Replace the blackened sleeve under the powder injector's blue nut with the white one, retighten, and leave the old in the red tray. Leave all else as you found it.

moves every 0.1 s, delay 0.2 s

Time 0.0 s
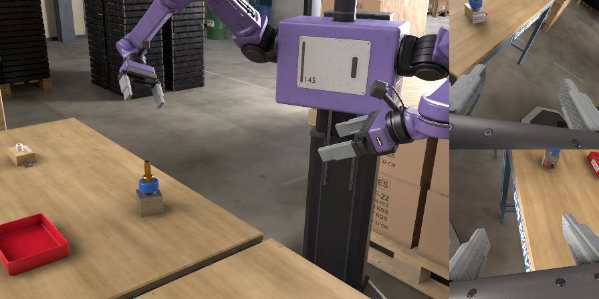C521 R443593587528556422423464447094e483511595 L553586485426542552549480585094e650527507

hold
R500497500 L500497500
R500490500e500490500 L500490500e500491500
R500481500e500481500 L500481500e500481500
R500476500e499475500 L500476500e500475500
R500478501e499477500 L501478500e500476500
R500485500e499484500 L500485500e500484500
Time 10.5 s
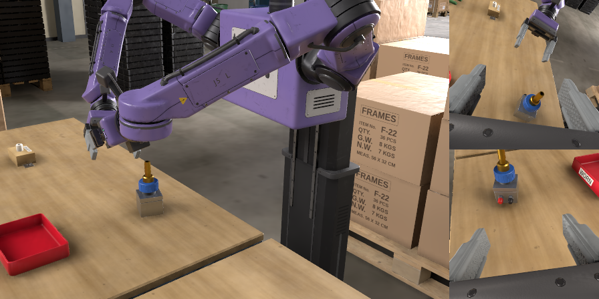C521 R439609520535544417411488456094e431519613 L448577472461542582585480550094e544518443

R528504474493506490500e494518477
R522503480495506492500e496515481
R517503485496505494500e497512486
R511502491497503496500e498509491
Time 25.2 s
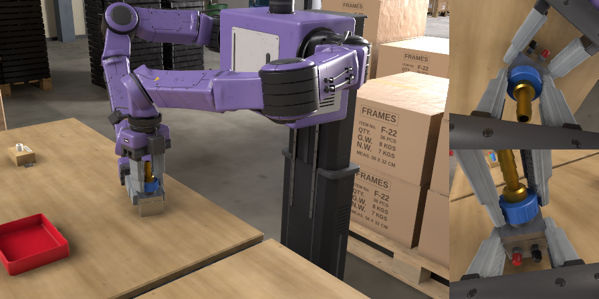C521 R458622493533526409406500466050e428539589 L458615492500600500571500570041e525548443

L500500500500488500500
L500500500500466500500
L500500500500446500500e498486502
L500500500500434500500
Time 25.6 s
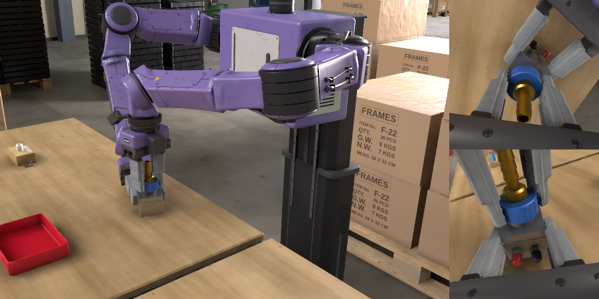C521 R458622493533526409406500466050e428540589 L458615492500600500561500579041e525547443

L500500500500430500500e499485502
L500500500500429500500
L500500500500429500500e499483503
L500500500500429500500
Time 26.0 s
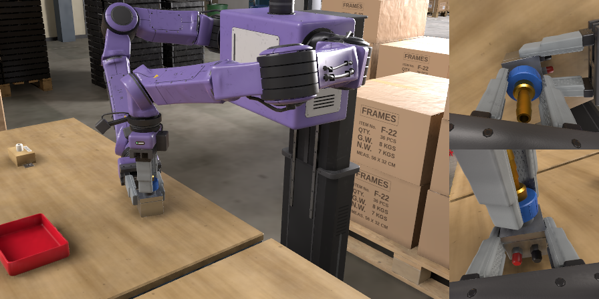C521 R458622493533526409406500466050e428540590 L458615492500600500487500599041e524541444

L500500500500429500500e498481505
L500500500500429500500
L500500500500429500500e497481507
L500500500500429500500
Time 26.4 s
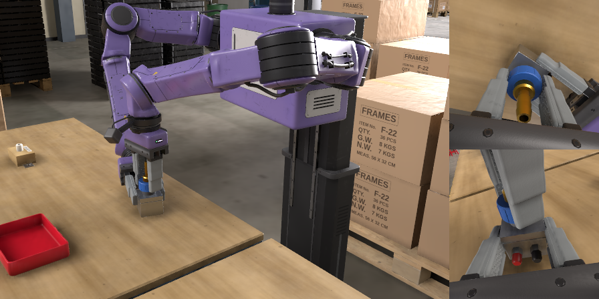C521 R458622493533526409406500466050e428540590 L458615492500600500425500566041e524536446

L500500500499429500500e497480508
L500500500499430500500
L500500500499429500500e496479511
L500500500500429500500
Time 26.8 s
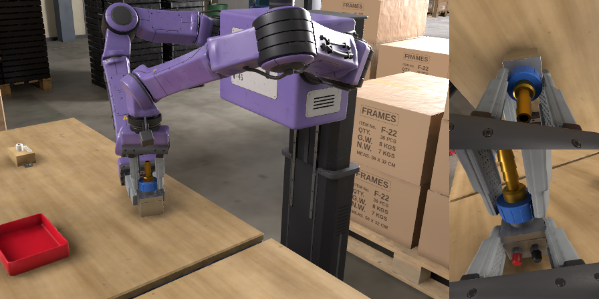C521 R458622493533525409406500466050e428540590 L458615492500600500402500480041e522527449

L500500500500429500500e496478514
L500500500500429500500
L500500500500429500500e495476518
L500500500500429500500
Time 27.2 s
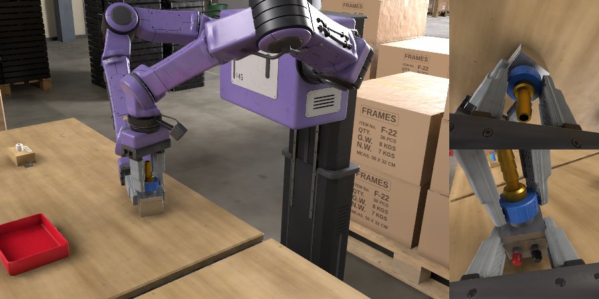C521 R458622493533526409406500466050e428540590 L458615492500600500449500414041e521520454

L500500500499429500500e494477521
L500500500499429500500
L500500500500430500500
L500500500500430500500e494478528
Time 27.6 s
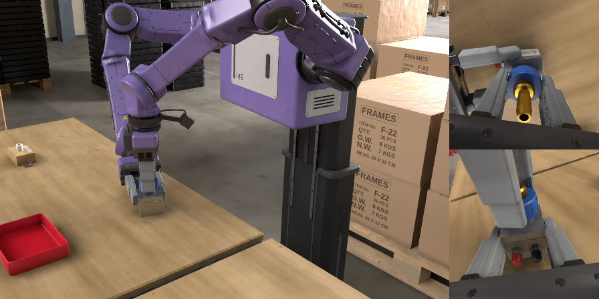C521 R458622493533525409406500466050e428540590 L458615492500600500528500404041e519512461

L500500500500429500500
L500500500499429500500e493481531
L500500500499429500500
L500500500499429500500
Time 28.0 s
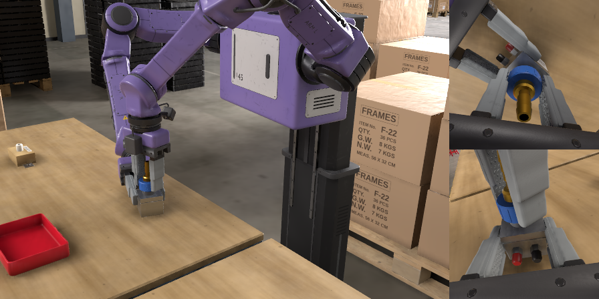C521 R458622493533525409406500466050e428540590 L458615492500600500585500447041e518506468

L500500500500429500500e493485535
L500500500500429500500
L500500500500430500500
L500500500500430499500
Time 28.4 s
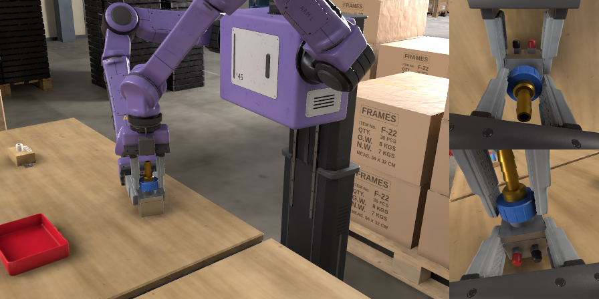C521 R458622493533525409406500466050e428540590 L458615492500600500593500536041e515499482

L500500500500442499500
L500500500500464499500
L500500500500484500500
hold
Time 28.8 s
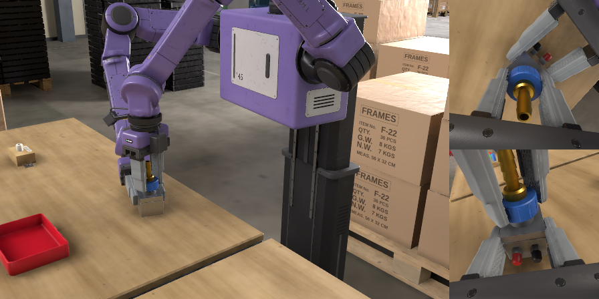C521 R458622493533525409406500466050e428540590 L458615492500600500549500587041e514496493

hold
hold
L500500500500500499514
hold
hold
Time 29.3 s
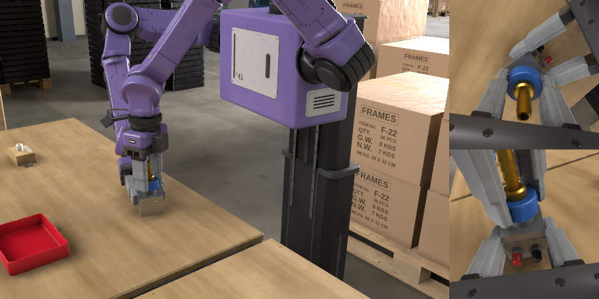C521 R458622493533525409406500466050e428540590 L458615492500600500545500589041e513496494

L500500500500500500500
L500500500500504500500
L500500500500523500500
L500500500500545500500
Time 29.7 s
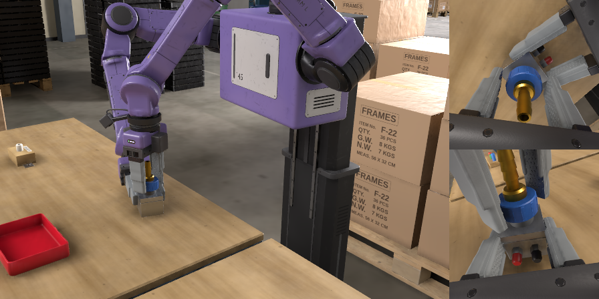C521 R458622493533525409406500466050e428540590 L458615492501600500546500589055e513496494

L500500500500561500500e506506468
L500500499500568500500
L500500499501570500500
L500500500501571500500
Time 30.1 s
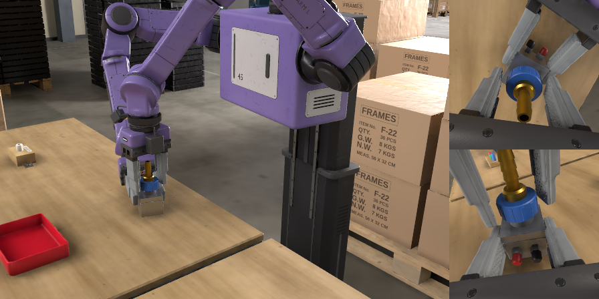C521 R458622493533525409406500466050e428540590 L458615492501600500588500547055e515498485

L500500500500571500500e507515464
L500500500500570500500
L500500500500570500500
L500500500500570500500e507521467
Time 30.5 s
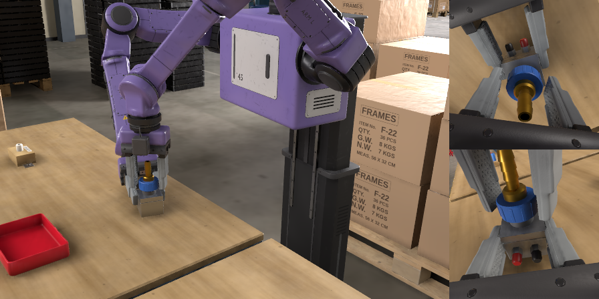C521 R458622493533525409406500466050e428540590 L458615492501600500594499467055e517503473

L500500500501570500500
L500500500501570500500
L500500500500571500500e506524473
L500500500500571500500
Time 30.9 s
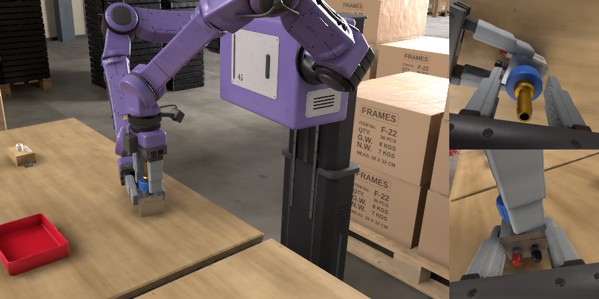C521 R458622493533525409406500466050e428540590 L458615492500600500540500408055e519510463

L500500500500571500500e506525477
L500500499500570500500
L500500500500570500500e505525481
L500500500500570500500
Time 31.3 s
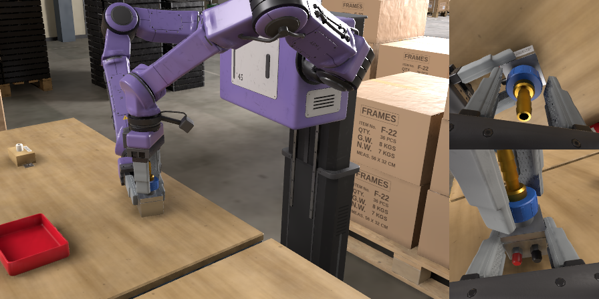C521 R458622493533526409406500466050e428540590 L458615492500600500460500409055e521518455

L500500500500571500500
L500500500500571500500e505522487
L500500500500571500500
L500500500500571500500e504524489
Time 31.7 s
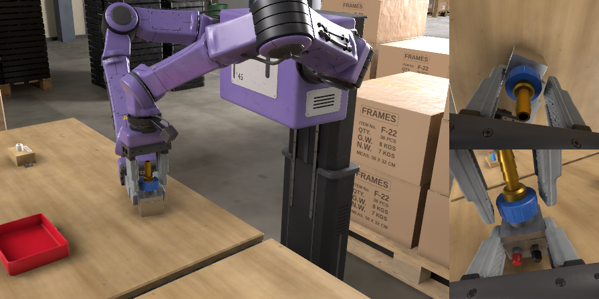C521 R458622493533526409406500466050e428540590 L458615492500600500405500468055e522525450

L500500500500571500500
L500500500500570500500e504523491
L500500500500570500500
L500500500500570500500e502522494
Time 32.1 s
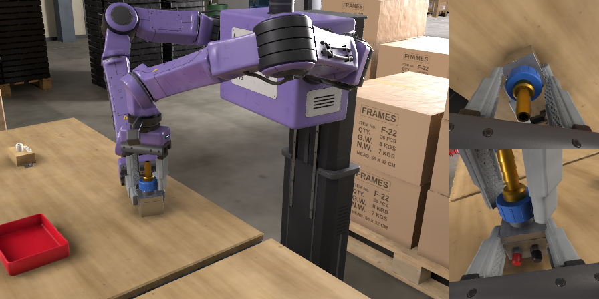C521 R458622493533526409406500466050e428540590 L458615492500600500412500548055e523533447

L500500500500571500500
L500500500500571500500
L501500500500571500500e504519495
L501500500500571500500
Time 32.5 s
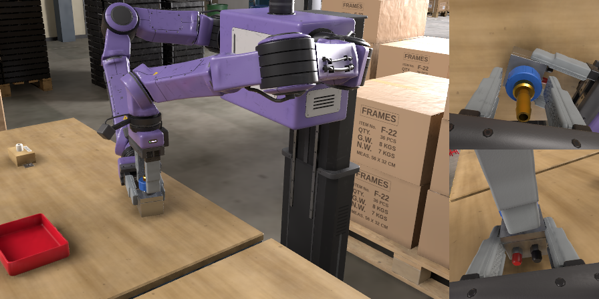C521 R458622493533526409406500466050e428540590 L458615492500600500475500597055e524539445

L500500500501571500500e502521497
L500500500500567499500
L500500499500548500500
L500500500500526500500
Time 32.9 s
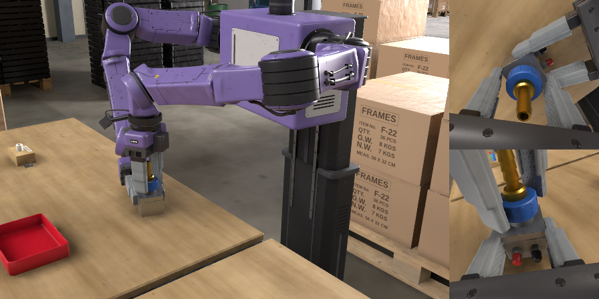C521 R458622493533526409406500466050e428540590 L458615492500600500554500584055e525546444

hold
L500500500
hold
hold
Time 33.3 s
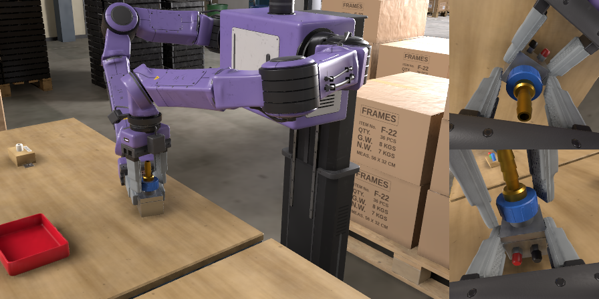C521 R458622493533526409406500466050e428540590 L458615492500600500571500570055e525547443

L500500500500500500460
L500500500500500500460
L500500500500500500460
L500500500500500500490
L500500500500487500490e500500500
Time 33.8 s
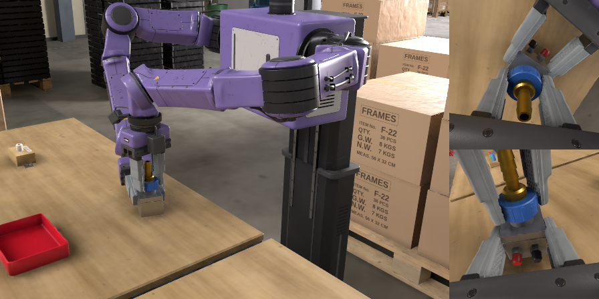C521 R458622493533525409406500466050e428540590 L458615492500600500571500570041e525547443

L500500500500466500490
L500500500500445500500e498487502
L500500500500434500500
L500500500500430500500e498482503
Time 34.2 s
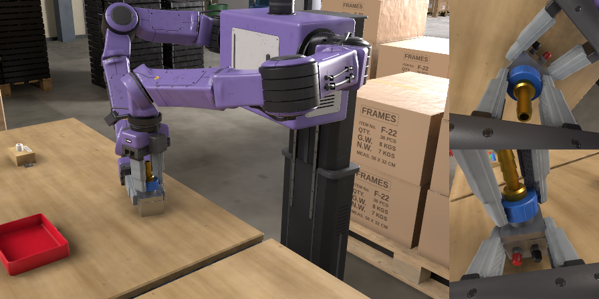C521 R458622493533526409406500466050e428540590 L458615492500600500555500584041e525546443

L500500500499430500500
L500500500499429500500e496483505
L500500499500429500500
L500500499500429500500e498482505
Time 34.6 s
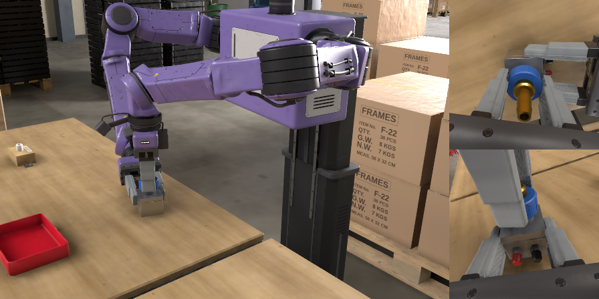C521 R458622493533525409406500466050e428540590 L458615492500600500468500595041e524539445

L500500499499429500500
L500500499499429500500e496481508
L500500499499429500500
L500500499500429500500e496480509
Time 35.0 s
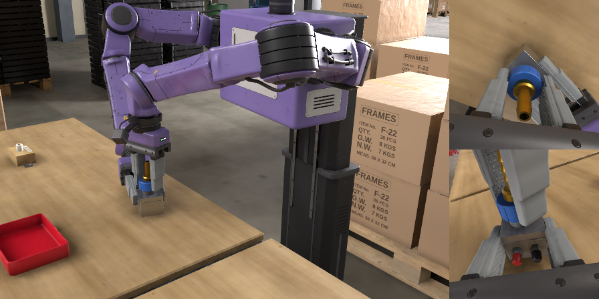C521 R458622493533525409406500466050e428540590 L458615492500600500408500540041e523532447

L500500499500429500500
L500500499500429499500e495478512
L500500500500429499500
L500500500500429499500e495478515
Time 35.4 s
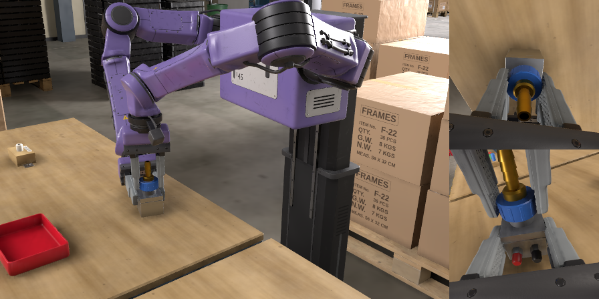C521 R458622493533526409406500466050e428540589 L458614492500600500408500460041e522525450

L500500500500429499500
L500500500500429499500e495478517
L500500500500429500500
L500500500500429500500e495478521
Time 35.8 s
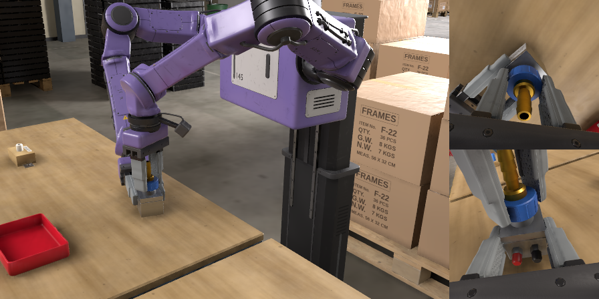C521 R458622493533525409406500466050e428540590 L458614492500600500458500409041e521519454

L500500500500429500500
L500500500500429500500e494479525
L500500500500430500500
L500500500500430500500
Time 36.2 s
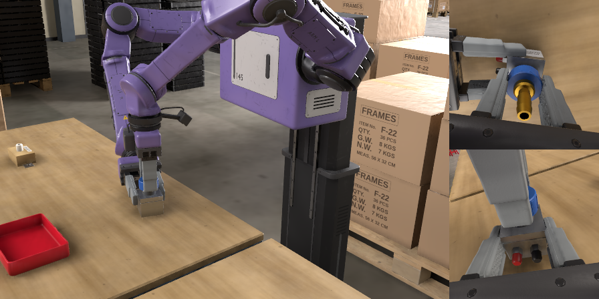C521 R458622493533526409406500466050e428540590 L458614492500600500538500408041e519511461

L500500500500429500500e493480531
L500500500500429500500
L500500500500429500500
L500500500500429500500e494486534
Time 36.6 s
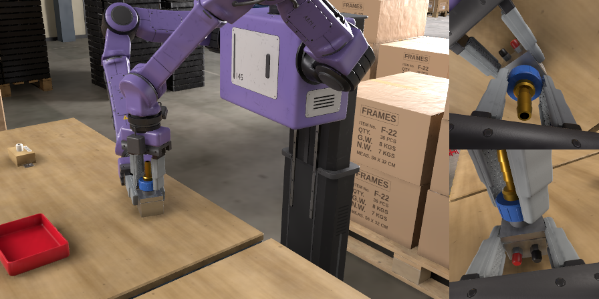C521 R458622493533526409406500466050e428540590 L458614492500600500597499475041e517502474

L500500500500430500500
L500500500500430500500
L500500500499430500500e495492535
L499499500499442500500
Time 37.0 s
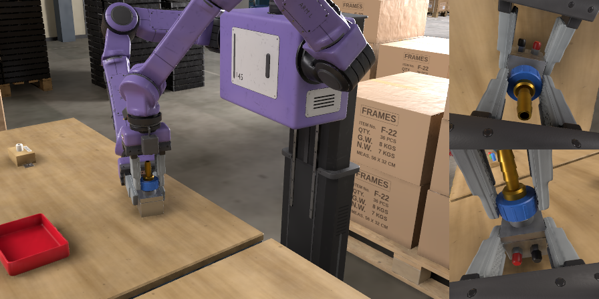C521 R458622493533526409406500466050e428540590 L458614492501600501584499554041e515498486

L499498500499463500500
hold
L500498500
hold
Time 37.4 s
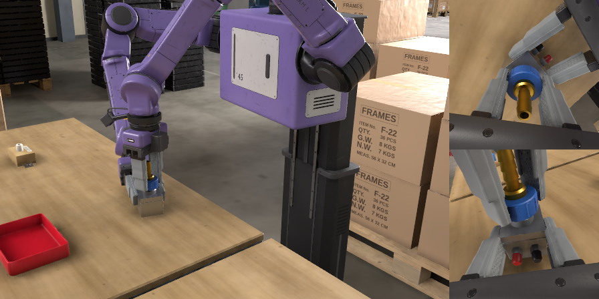C521 R458622493533526409406500466050e428540590 L458614492501600500546500589041e514496493

hold
hold
L500501500
L500502500500500500514
hold
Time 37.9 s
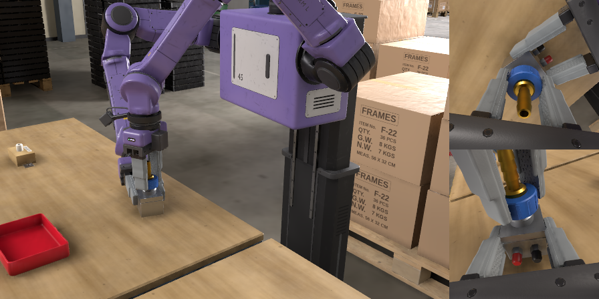C521 R458622493533526409406500466050e428540590 L458614492501600500545500589041e514496494

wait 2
L500499500
L500493500
L500485500
L500480500e510490508
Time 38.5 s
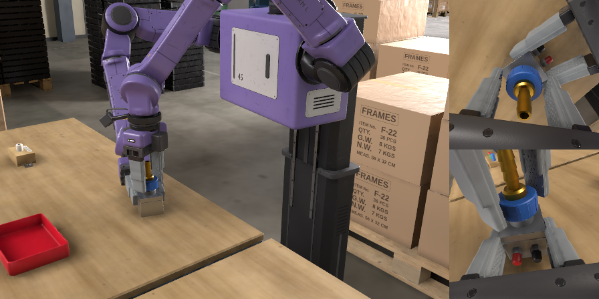C521 R458622493533526409406500466050e428540590 L458614492501600500545500589055e514496494

L501480500e510490509
L500486500e507493507
Le503496502
hold
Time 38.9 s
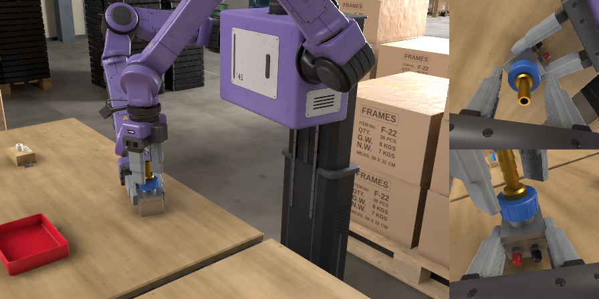C521 R458622493533526409406500466050e428540590 L458609492500600500545500589055e517493495

hold
L500500500500500500460
L501500500500500500460
L501500500500500500460
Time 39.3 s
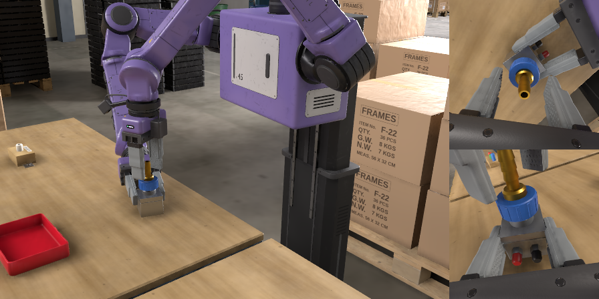C521 R458622493533526409406500466050e428540590 L458607492501600500545500589055e517493496

L500500500500500500478
hold
hold
L500497500
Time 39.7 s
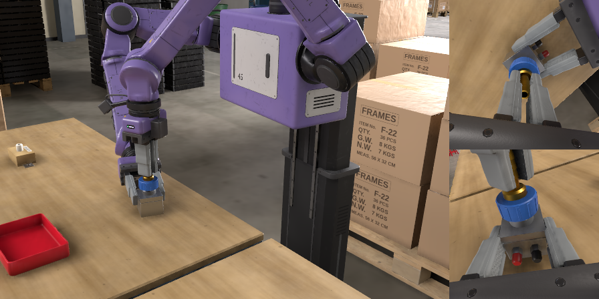C521 R458622493533526409406500466050e428540590 L458607492501600500545500589012e517493496

L501493500
L500485500
L500476500
R500500500500500500516 L501470497
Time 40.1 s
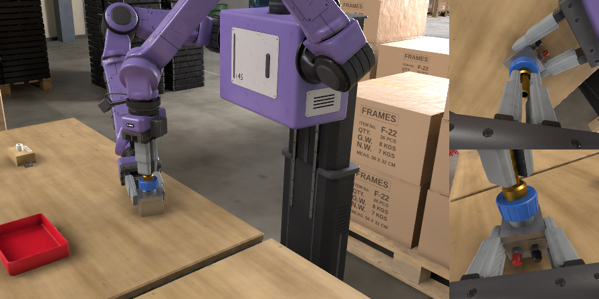C521 R458622493533526409406500466050e428540590 L458605492500600500545500589012e518492496

L504469491
R500498500502500500500 L508475481
R501495499504500501500 L512484468
R501489497508500503500 L516492457
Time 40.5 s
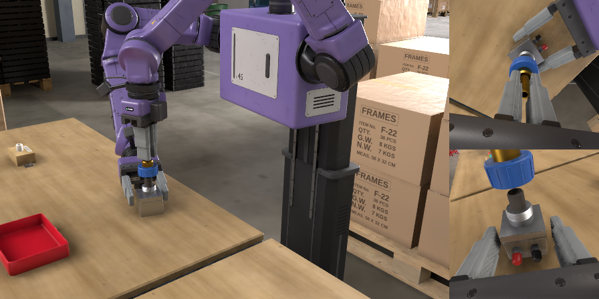C521 R458622493533526409406500466066e428539590 L459595490500600499545500589012e524488496

R502483495512500505500 L519498449e515499472
R503478494515499506500 L520501448
R503475494517499507500 L520503450
R503477495516500506500 L516502458
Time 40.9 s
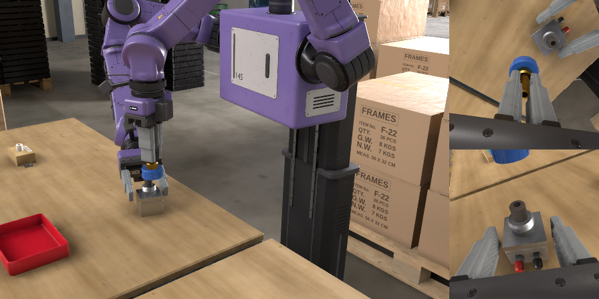C521 R458618492532538413406500466066e431529588 L465594474500600500545500589012e529487487

R502482497513500505500 L511501470
R500489499509501503500 L507500482
R499494500 L503500492
L501500497500500500500
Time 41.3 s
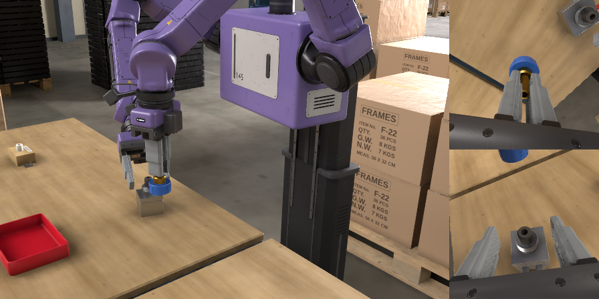C521 R459611490529553420406500466066e438516586 L469594462500600500545500589012e532487482

hold
hold
R501500500500499500460
R501500500500499500460
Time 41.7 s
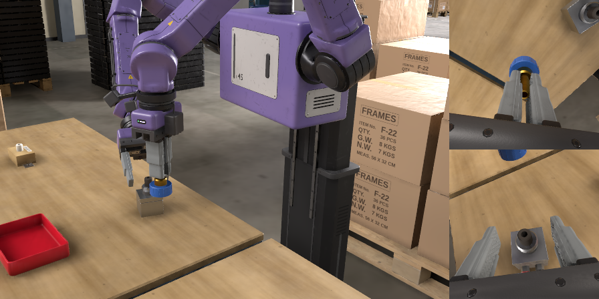C521 R459611490528555421406500466066e438515586 L469594461500600500545500589012e532487481

R500500500500500500460
hold
hold
R500500500500500500464
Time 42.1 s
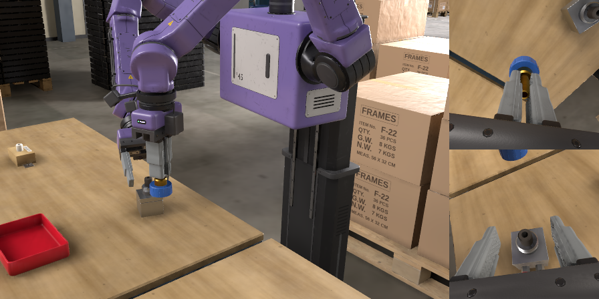C521 R459611490529555421406500466036e438515586 L469594461500600500545500589012e532487481

hold
hold
R500499500
R501495500
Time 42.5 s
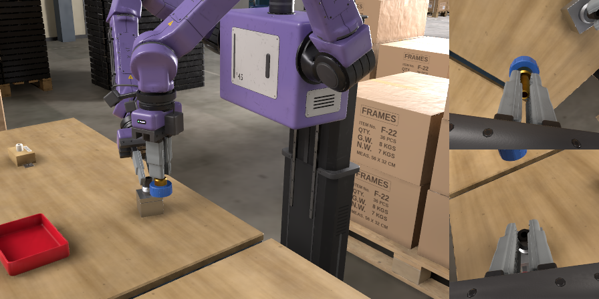C521 R459611490529555421406500466016e438515586 L469594461500600500545500589012e532487481

R501489500
R501480500
R499472499e510480509
R494470495e511480507
R487474490500502500500e511484502
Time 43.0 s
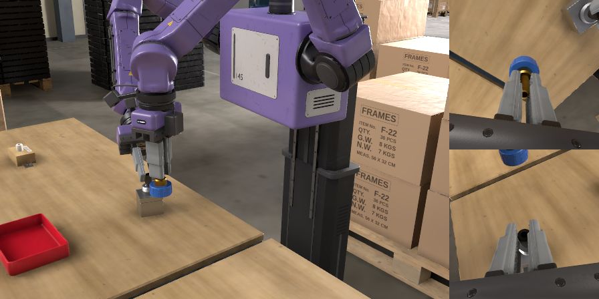C521 R459607490529555421406500466016e440511588 L469594461500600500545500589012e532488481

R475484480500504500500e507494493
R464496472500506500500e504505483
R453505464499508500500e502514474
R447510460499509500500e502521469
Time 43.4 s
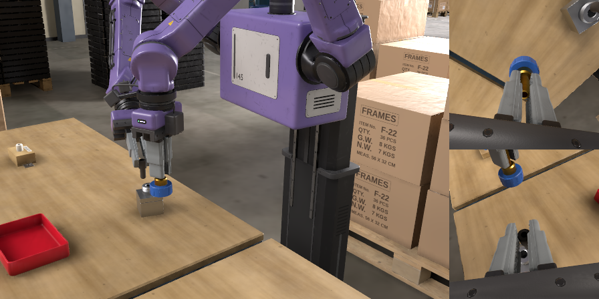C521 R454599486527555421405500468016e443508586 L469594462500600500545500589012e532488481

R444512458500510501500
R445512458500510501500
R444512458500510501500
R443513458499510500500
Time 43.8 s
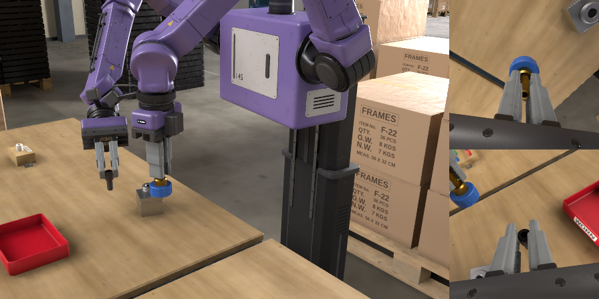C521 R439601475520555419403501476016e444513578 L469594461500600500545500589012e532488481

R444514459499510500500
R447515461500510501500
R456520467500508501500
R466524473500507501500
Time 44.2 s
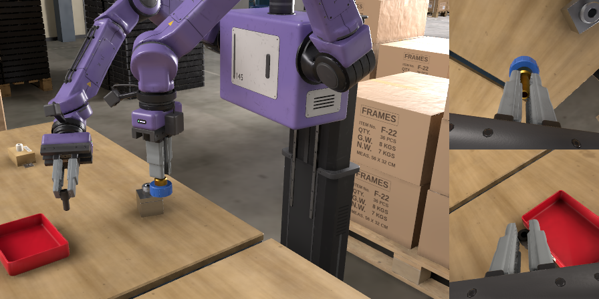C521 R418606459510555417401501488016e446530563 L469594461500600500545500589012e532488481

R480528483
R490527491
R496522497
R498514500
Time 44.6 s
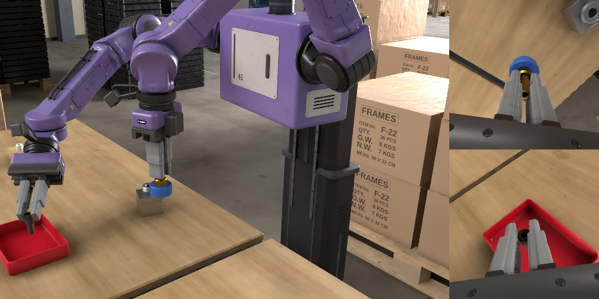C521 R407614451505555417400500495016e448547557 L469594461500600500545500589012e532488481

R500507500
R500503500
hold
hold
